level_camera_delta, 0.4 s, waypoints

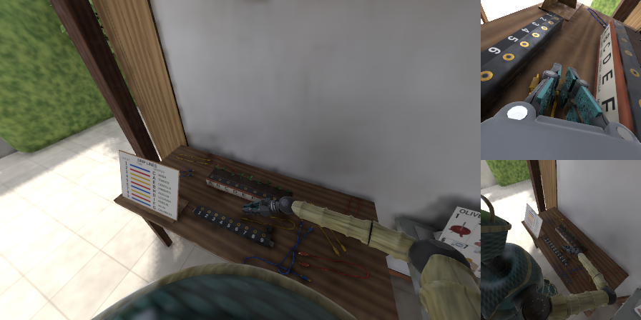R 40 816 495, -85 49 19, 22 0 98, 12. Base. Head 23 42. Camera 858, 0 66 75, 100 0 0

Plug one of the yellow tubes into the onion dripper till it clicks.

R460440528498486482488 B500500500
